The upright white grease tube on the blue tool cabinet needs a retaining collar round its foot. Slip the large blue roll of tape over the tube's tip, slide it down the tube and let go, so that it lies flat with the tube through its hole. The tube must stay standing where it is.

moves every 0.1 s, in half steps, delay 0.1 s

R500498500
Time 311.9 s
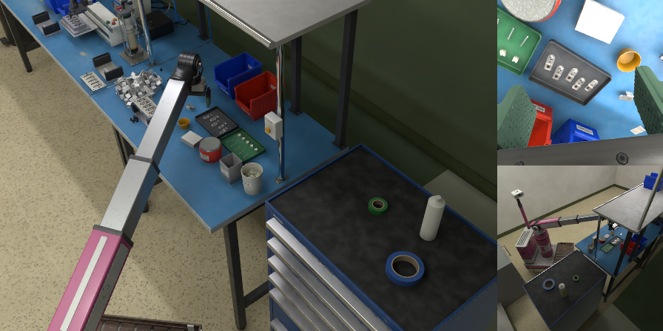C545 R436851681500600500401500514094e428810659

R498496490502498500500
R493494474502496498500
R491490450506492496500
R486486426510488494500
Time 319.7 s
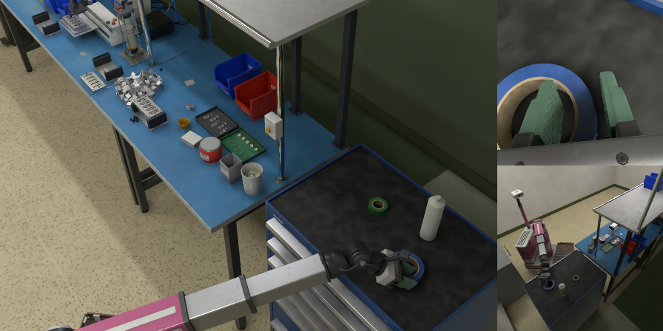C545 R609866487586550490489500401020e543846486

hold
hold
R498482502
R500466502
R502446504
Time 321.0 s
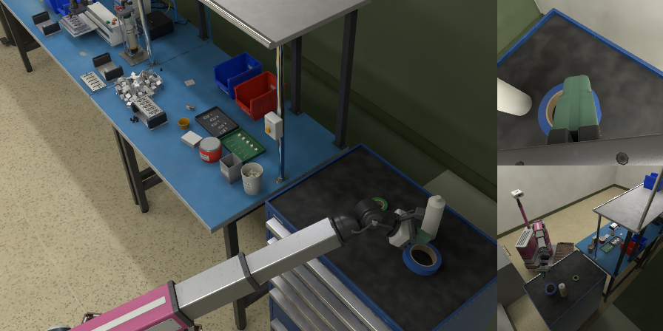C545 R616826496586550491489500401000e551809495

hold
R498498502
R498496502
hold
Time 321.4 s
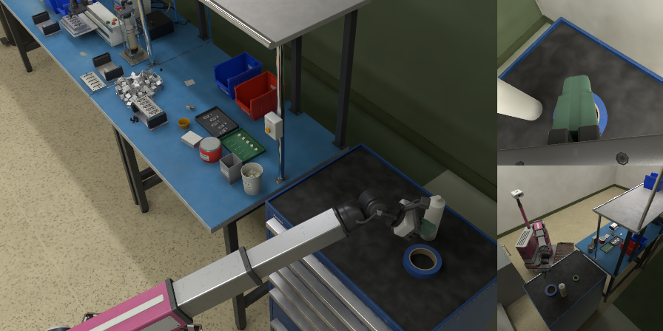C545 R618823497586550491489500401000e552807496

R498498500500500500540
R502508498
R506522496
R510546492
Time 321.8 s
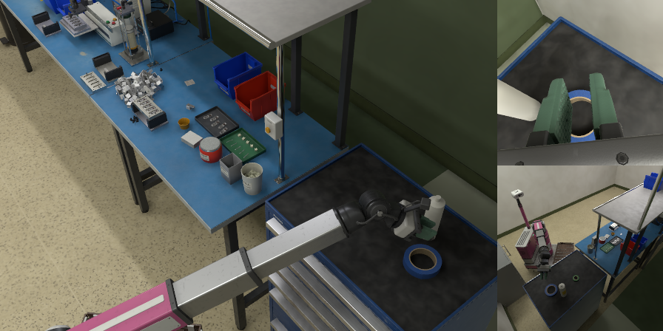C545 R618826497586550491489500401040e553809495

R514570490
R514586488500500498500
R514594490500500496500
R510584492
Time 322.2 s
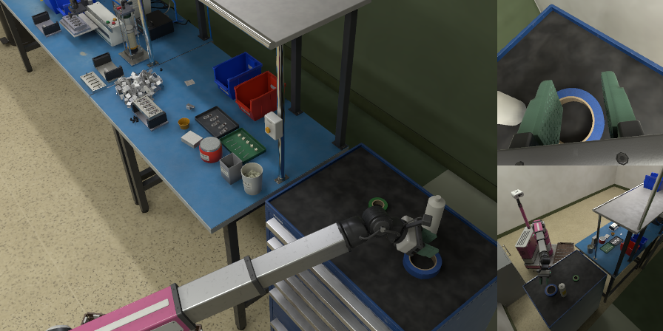C545 R622844494587549491489500401040e556826493

R508572494500498500500
R504552496
R502534498500500502500
R500516500
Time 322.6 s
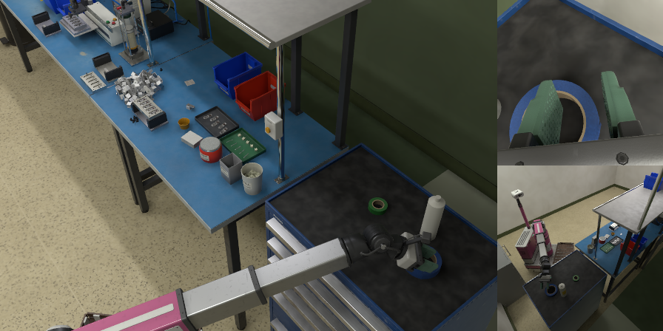C545 R623856493587549492490500400040e557837492

hold
hold
R498512500
R498530500
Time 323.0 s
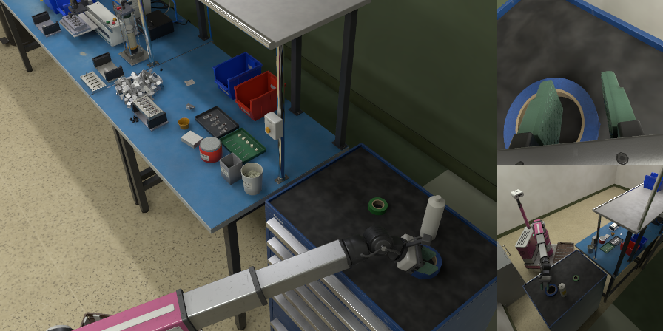C545 R623858493586550491490500401040e557839491

R498536500
R498532502
R498524502
R498512502
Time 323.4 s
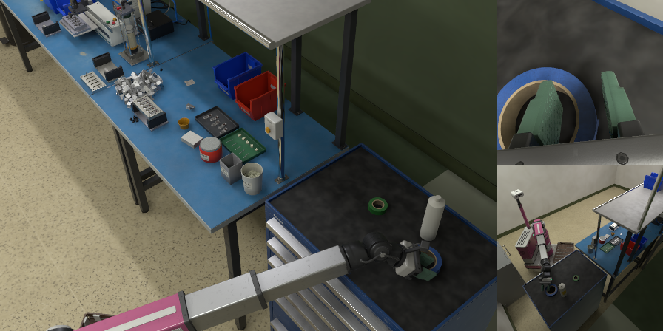C545 R623866493586550491490500401040e557846491

R498502502
hold
R498496500500500502460
hold
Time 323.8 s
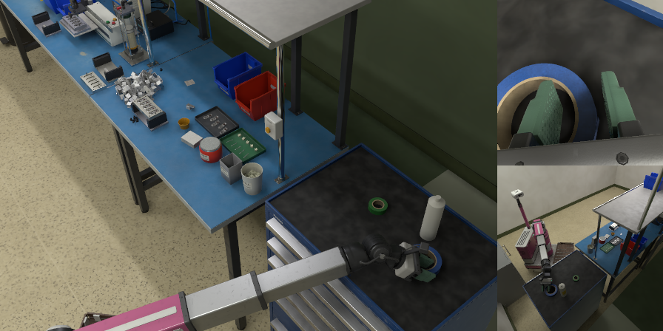C545 R623867493586550491490500401040e557846491

hold
hold
hold
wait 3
R496486496
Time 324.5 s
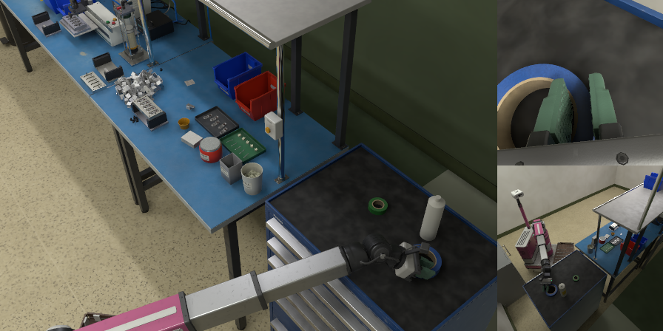C545 R623866493586551491490500401020e557846491

R494472492
R492452486
R492434484
R494414486
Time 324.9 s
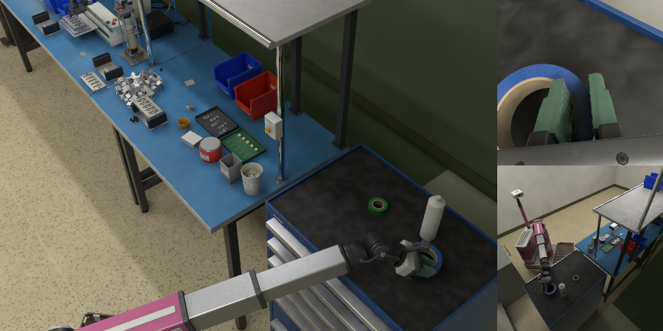C545 R622858490586551491490500401020e556838489

R496398492
R500394502500500498500
R502394514
R509396528
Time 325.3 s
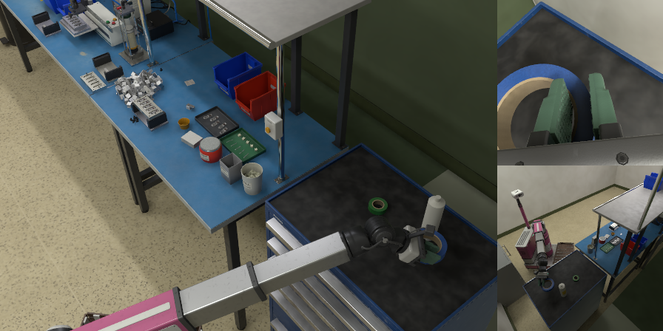C545 R622837490586550491490500400020e557819489

R513400538
R517408552
R522420563
R526444575
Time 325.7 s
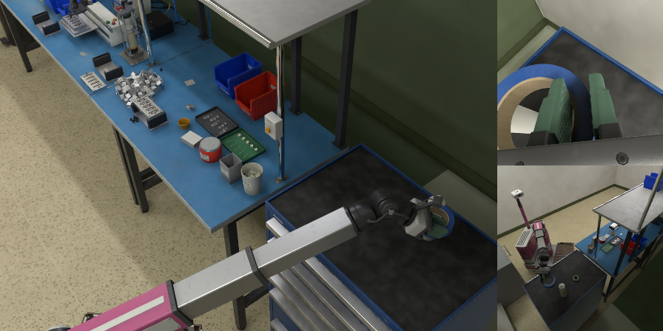C545 R626818500586550491490500401020e561802499

R528468577500498498500
R524492569
R520510553
R513516540
